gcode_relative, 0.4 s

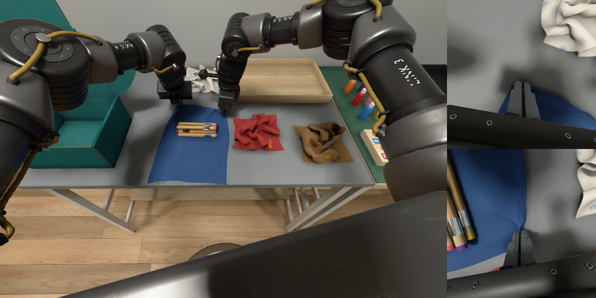R 640 -139 17, 16 14 -98, 96 -27 12, 2. L 707 13 22, 39 0 -92, -18 -98 -8, 2. Base. Head -14 55. Camera 120 -18 513, 56 -14 -82, -24 -97 0

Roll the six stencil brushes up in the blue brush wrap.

T1 G91 G1 X11.6 Y-2.8 Z-0.6 A0.5 B-1.6 C0.2 S3.4
T2 G91 G1 X12.0 Y-3.0 Z-0.1 A0.4 B-1.6 C0.4 S3.5
